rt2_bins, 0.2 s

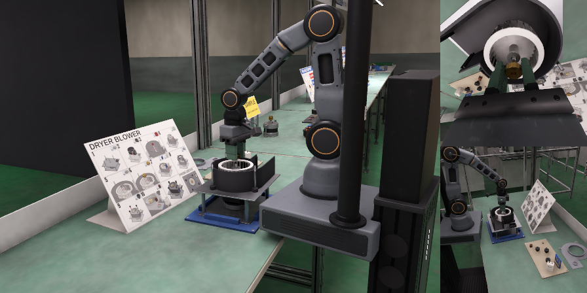R 346 60 192, 0 0 -100, 8 100 0, 29. Base. Camera -334 1054 550, 58 -77 -26, -81 -59 -3

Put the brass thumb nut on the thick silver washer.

0 127 129 121 128 128 128 255 128 128 128
